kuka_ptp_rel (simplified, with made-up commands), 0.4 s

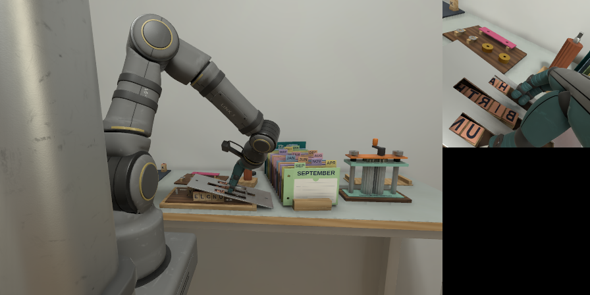R joints 3 18 -52 125 70 64 -89, 367 -165 46, 0 43 -90, 100 -1 0, 55, tips 13 6 104, 18 73 105, 3 74 105. Torso joints 441. Base. Camera -315 -226 292, 97 13 -18, 13 -99 -2

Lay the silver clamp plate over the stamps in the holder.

PTP_REL {A1 -0.42, A2 -1.55, A3 -0.67, A4 -0.99, A5 -2.11, A6 0.37, A7 2.27}
GRIP(55.2)
